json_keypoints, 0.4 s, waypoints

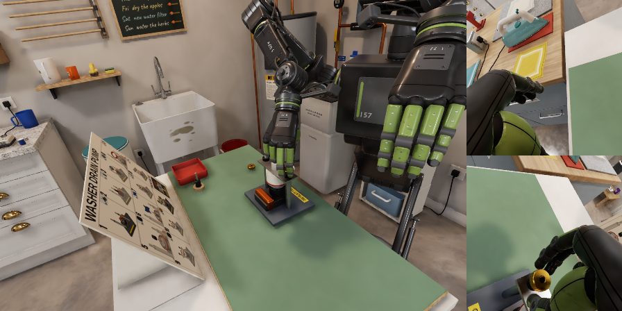R 457 -124 158, 0 1 -100, 96 28 0, 30, tips 14 24 124, 23 69 125, 7 69 125, -10 41 65, -22 40 59. L 526 96 304, 0 0 -100, -100 0 0, 96, tips 15 12 123, 21 -106 124, 4 -106 125, -13 -107 122, -28 -104 102. Base. Camera 911 131 496, -62 -61 -49, -64 76 -12
{"right": {"points": [456.5, -125.1, 278.3, 432.3, -130.5, 158.2, 480.8, -116.6, 158.4], "thumb": [14.5, 23.9, 124.1], "index": [23.3, 69.2, 125.4], "middle": [6.6, 69.4, 124.9], "ring": [-9.8, 40.8, 64.8], "little": [-21.6, 39.6, 58.8]}, "left": {"points": [526.2, 95.8, 424.3, 467.9, 95.8, 304.4, 583.9, 95.9, 304.1], "thumb": [15.0, 12.0, 123.1], "index": [21.1, -105.6, 124.2], "middle": [4.0, -106.2, 125.3], "ring": [-12.6, -106.9, 121.5], "little": [-28.2, -104.4, 102.2]}, "base": [0.0, 0.0, 0.000]}

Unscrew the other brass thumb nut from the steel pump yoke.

{"right": {"points": [457.5, -127.0, 276.3, 437.2, -111.7, 156.5, 478.5, -138.5, 156.2], "thumb": [14.7, 23.1, 124.1], "index": [23.2, 69.1, 125.4], "ring": [-9.8, 40.8, 64.6], "little": [-20.8, 38.9, 59.4]}, "left": {"points": [527.4, 94.1, 424.3, 469.2, 94.3, 304.4, 585.2, 94.4, 304.2]}}
